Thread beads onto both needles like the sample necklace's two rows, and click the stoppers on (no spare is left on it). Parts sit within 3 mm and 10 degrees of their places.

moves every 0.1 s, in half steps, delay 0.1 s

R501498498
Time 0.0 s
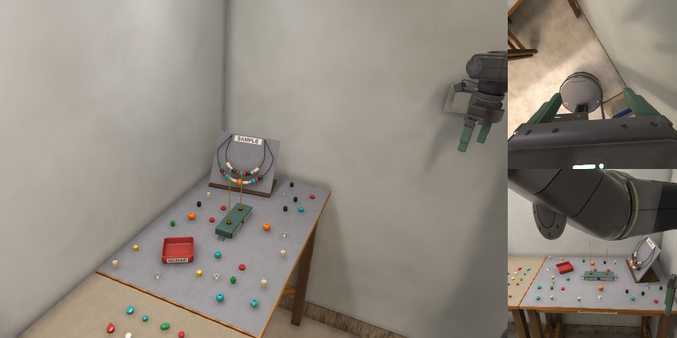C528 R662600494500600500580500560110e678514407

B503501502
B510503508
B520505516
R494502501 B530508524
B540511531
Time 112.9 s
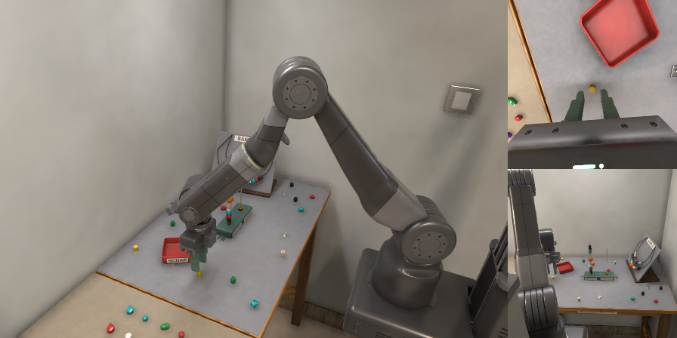C528 R468677442500600500541500591028e520544422

R500530500
R502522501
R503514500
R503506500
hold
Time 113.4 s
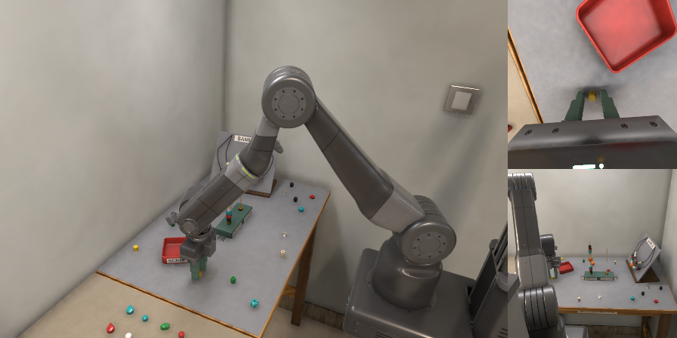C528 R468684442500600500541500591028e516548422

hold
R502498501500500500472
hold
hold
hold
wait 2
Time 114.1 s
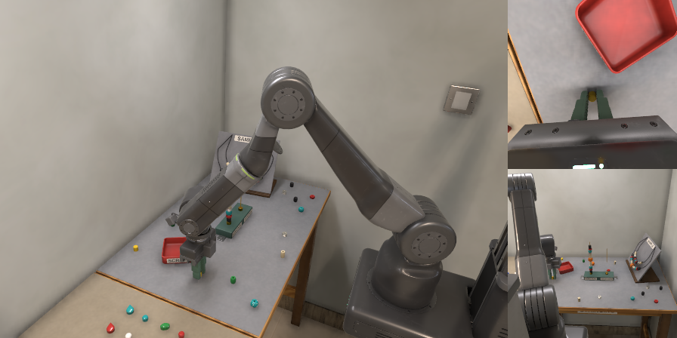C528 R468684442500600500541500591013e516549422

hold
hold
R504480505
R506458515
R513434530
R519422542
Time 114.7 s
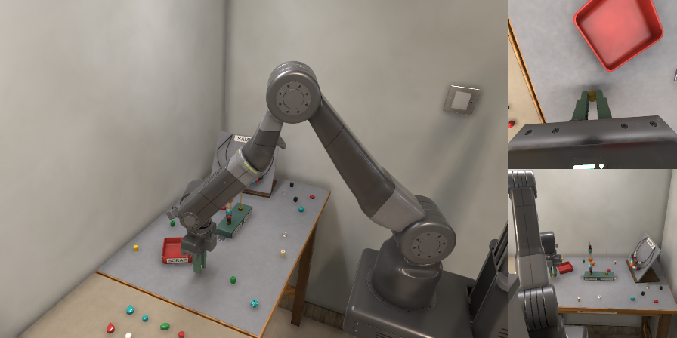C528 R469679444500600500541500591013e518546423

R521414551
R522414557
R521414561
R523416562
R525418564
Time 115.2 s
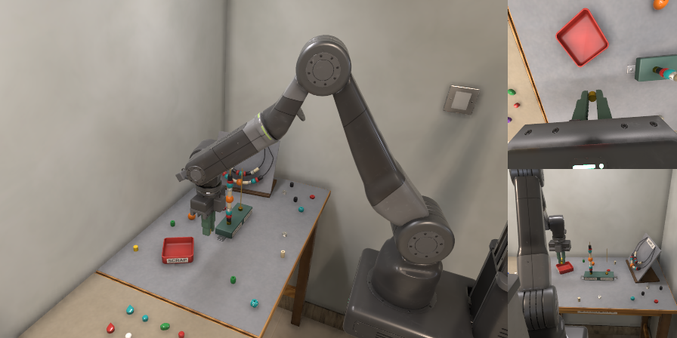C528 R474656459500600500541500591013e532534429

R525418564
R525420566
R524422568
R525426569
R527430570
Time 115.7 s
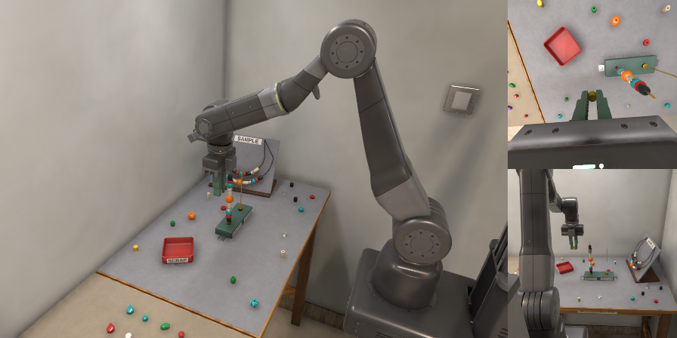C528 R480635476500600500541500591013e545527435

R529442572
R525458569
R521478556
R514494538
R508498519
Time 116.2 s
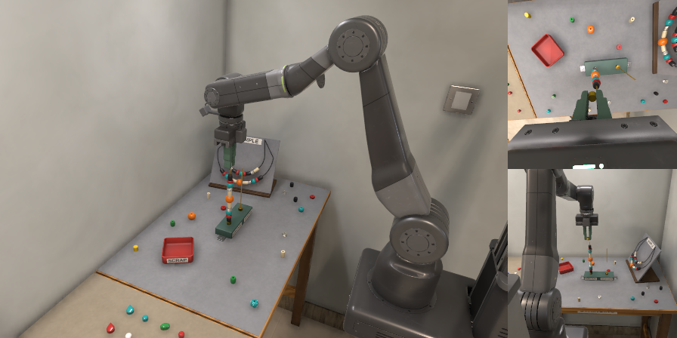C528 R486624494500600500541500591013e550525441

hold
hold
hold
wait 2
R502500497
hold
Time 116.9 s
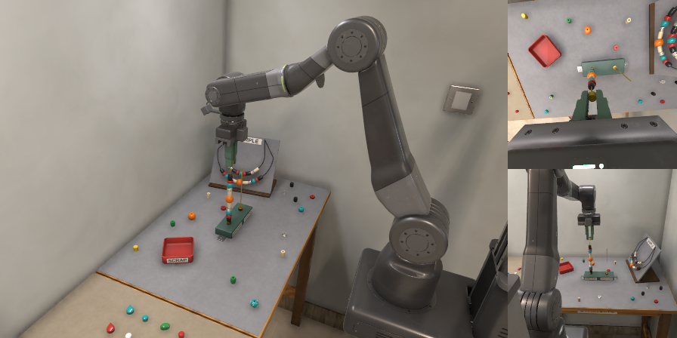C528 R486624495500600500541500591013e550525442

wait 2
R500502497
R500508497
R500510497
R501510498
R501510498
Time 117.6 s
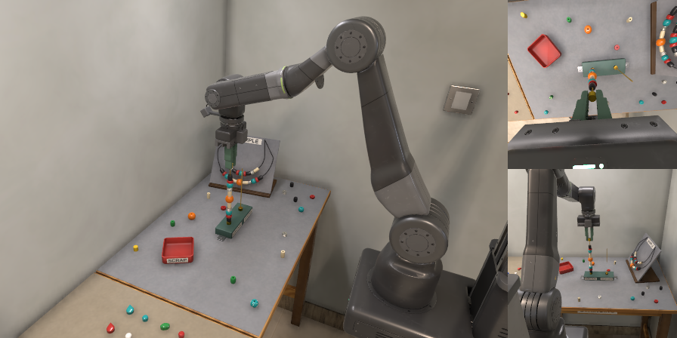C528 R486626495500600500541500591013e550526442

R501512498
hold
R501502498
hold
hold
R501504498
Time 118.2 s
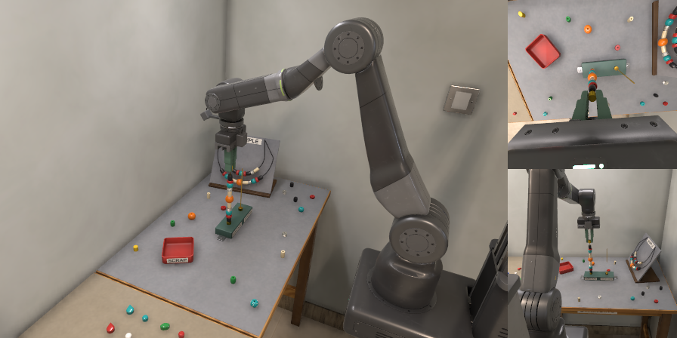C528 R486628495500600500541500591013e549526443

R501508498
R501512498
R501512498
R501518498
R501522498
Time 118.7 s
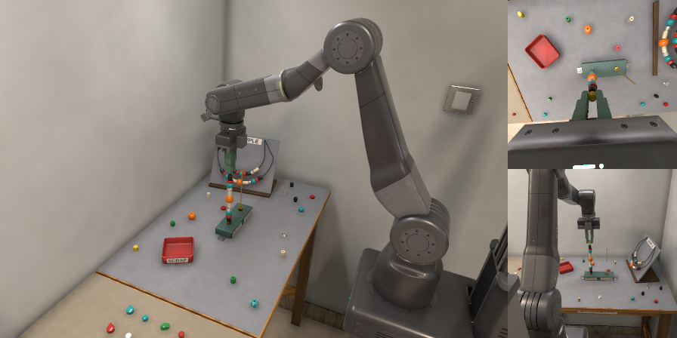C528 R486629495500600500541500591013e548526443

R501522498
hold
hold
R501508498
R501496498
R501494498
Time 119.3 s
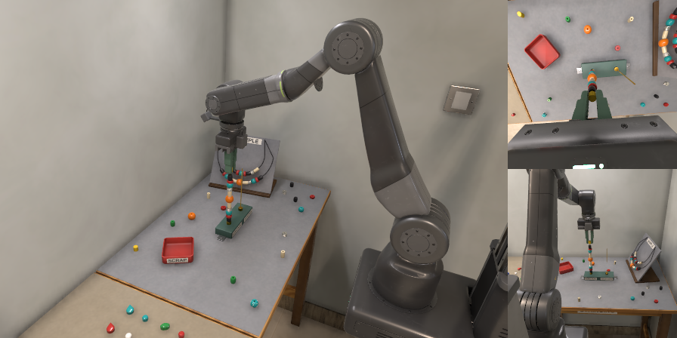C528 R486629495500600500541500591013e548527443

R501492498
hold
hold
hold
R501498498
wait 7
R501498498500500500514
hold
hold
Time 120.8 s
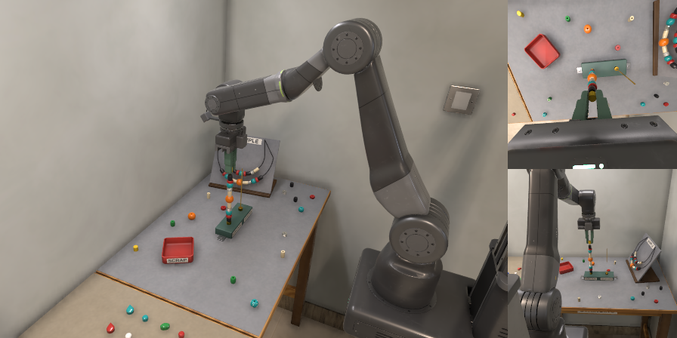C528 R486629495500600500541500591013e549526443

hold
hold
hold
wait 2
R520498490
R540502480
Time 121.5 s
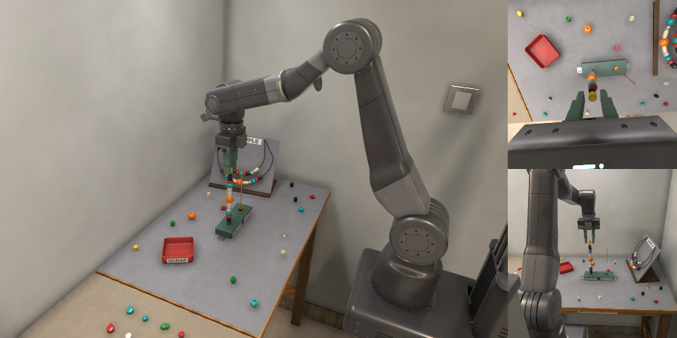C528 R486629495500600500541500591027e549526443

R557518468498500499500
R565540461496502495500
R568558456494506488500
R568566456492508481500
R564570455490510477500
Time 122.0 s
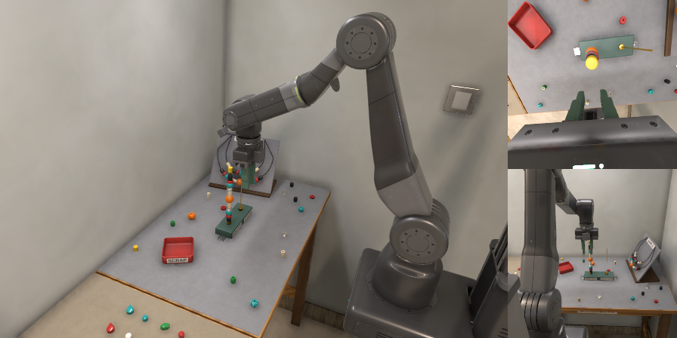C528 R502639486506600497543500590027e554523440

R562570454486512475500
R562570451485512474500
R562568451485512476500
R560568450487510478500
R557568451487508480500
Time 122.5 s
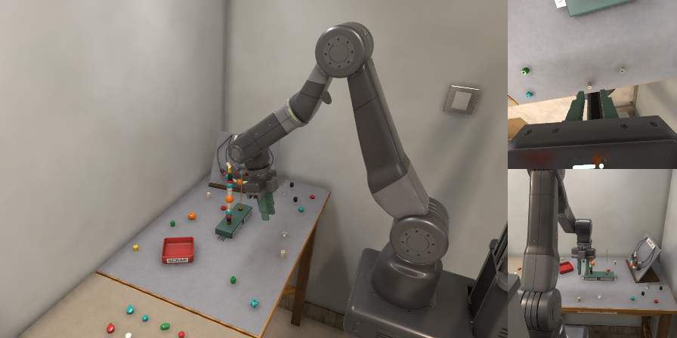C528 R518658473527595483553500585027e545529443

R551564453491506486500
R545558461493504492500
R530546473
R516534485
R505518494
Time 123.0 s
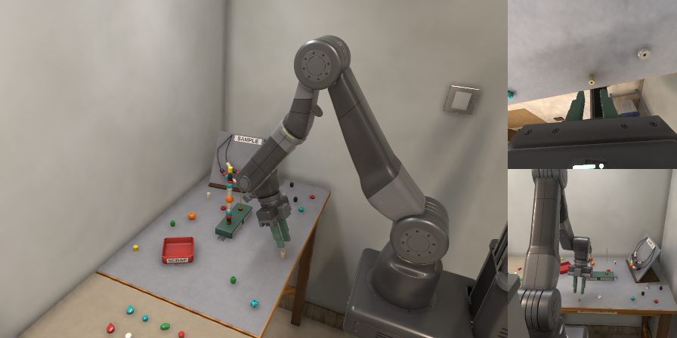C528 R529673464535591476556501583027e535536447

hold
hold
R503498500
R503500500
R503514500
R502526501
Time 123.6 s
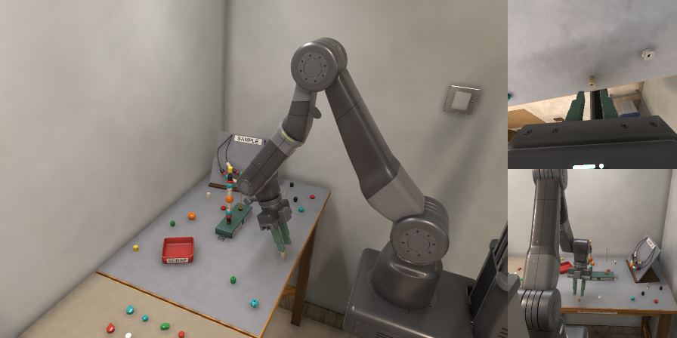C528 R529675463534591476556501583027e534537448

R502532501
R500530500
R501524498
R501514498
R501506498
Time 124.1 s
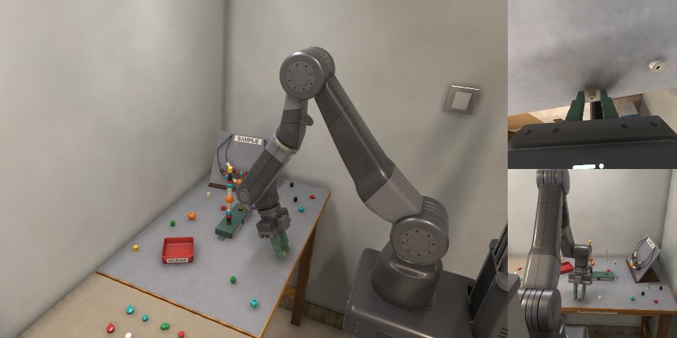C528 R529683464535591476556501583027e529543450

hold
hold
R503498500501500498482
hold
R501500498500500500500
hold
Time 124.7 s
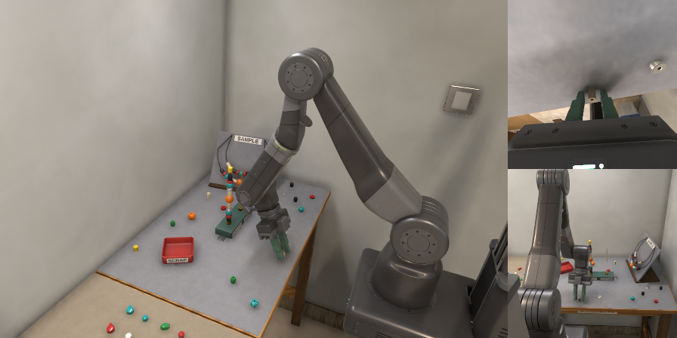C528 R529683464535591476556500583027e528544450

hold
hold
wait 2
R502480507
R501460518
R498442539
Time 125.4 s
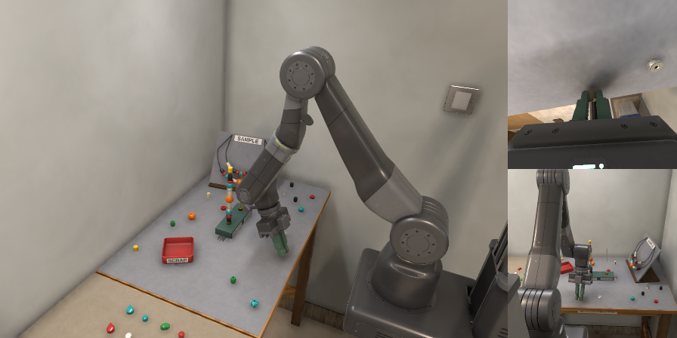C528 R529681465535591476556500583012e529543450

R497432558500502500500
R493430572
R488432576500502500500
R482432577500504500500
R476432575
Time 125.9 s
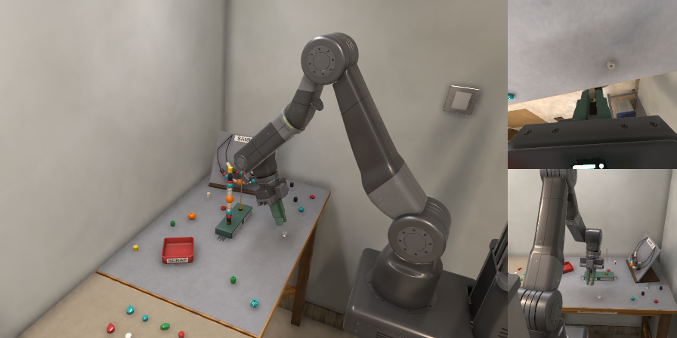C528 R527663482534591475557501582012e540535453

R470432573501504498500
R463434569501504498500
R455434563500504500500
R448432556500504500500
R440434550500504500500
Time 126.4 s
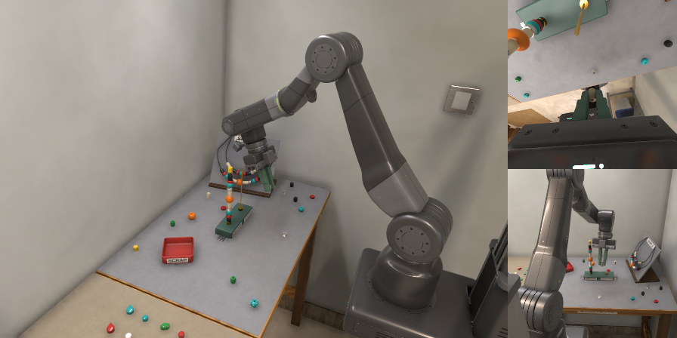C528 R516645500533591474560500580012e543535458

R432442547500504500500
R430454543500504500500
R437466537
R451482531
R469496524
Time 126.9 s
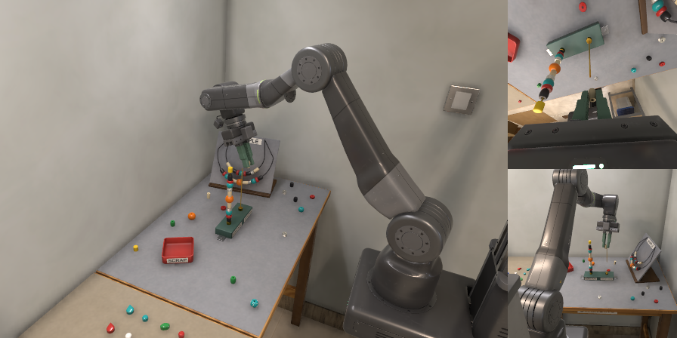C528 R499633512533590473563500578012e537542463

R488500513
R498500503
hold
hold
R500502497
R500508497
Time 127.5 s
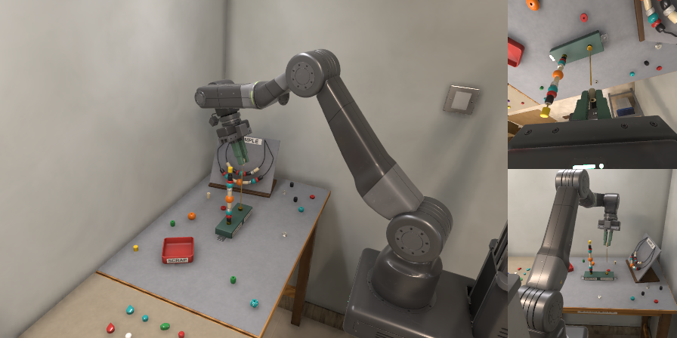C528 R496633515533591473563500578012e534546466

R500512497
R501512498
R502516497
R502522497
R501538498
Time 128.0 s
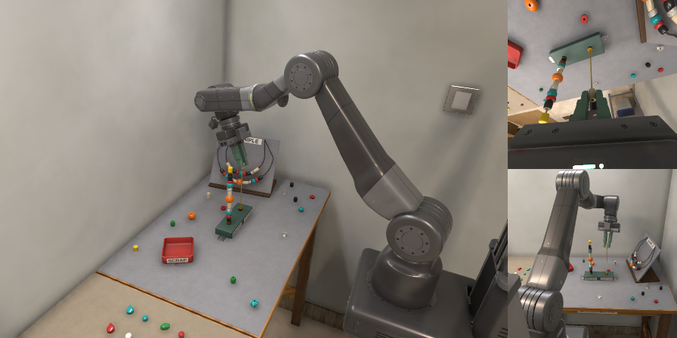C528 R496636515533591473563500578012e533547466

R501556498
R501574498
R500584497
R500586497
R501580498
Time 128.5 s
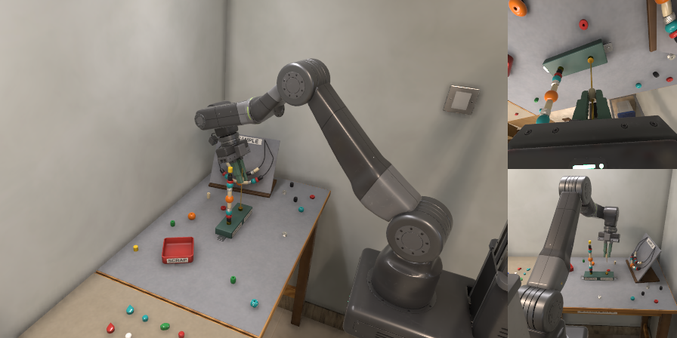C528 R496652515533590473563500578012e529554469

R501568498
R501556498
R501544498
R501532498
R501522498
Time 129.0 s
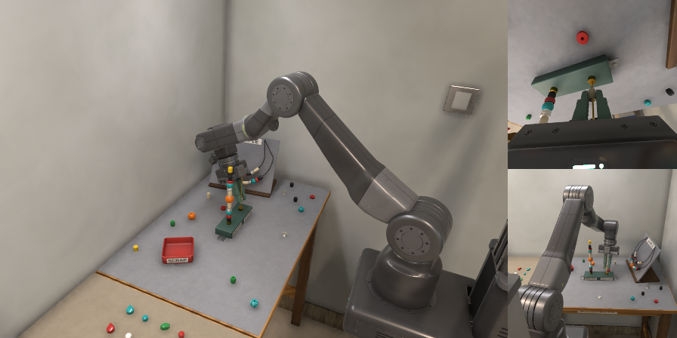C528 R496670515533590473563500578012e525562473

R501512498
R501506498
hold
hold
hold
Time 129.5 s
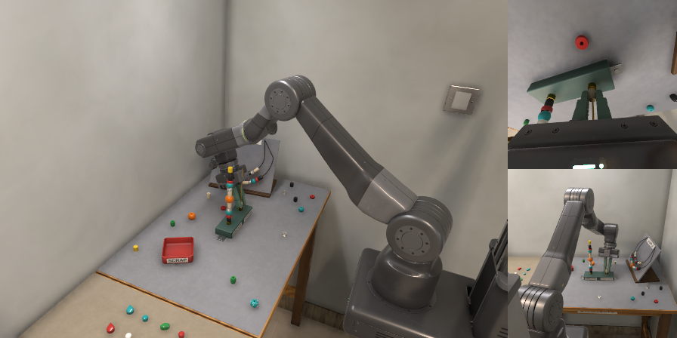C528 R496674515533591473563500578012e524564474

R501498498502502501519
hold
R501498498500500500500
hold
hold
hold
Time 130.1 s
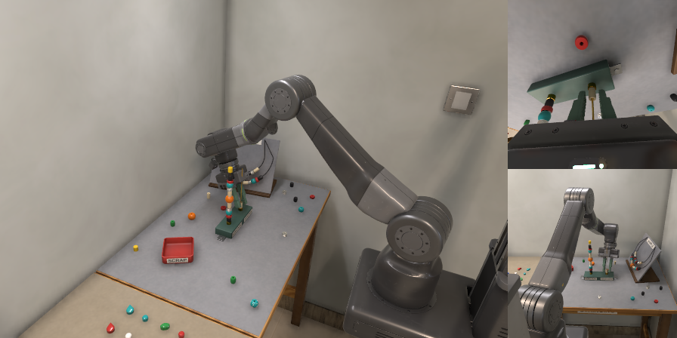C528 R496674515533591473563500578031e524564474

hold
hold
R492482507
R483464520502500501500
R481448536505498506500
R490442550510498513500
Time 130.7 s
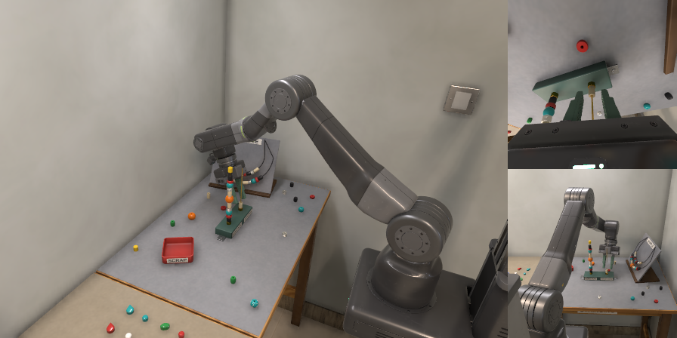C528 R493669518532591474563500578031e524564474

R515446559514498518500
R542458564516498519500
R566470565518496523500
R579480562522496527500
R588488559524496528500
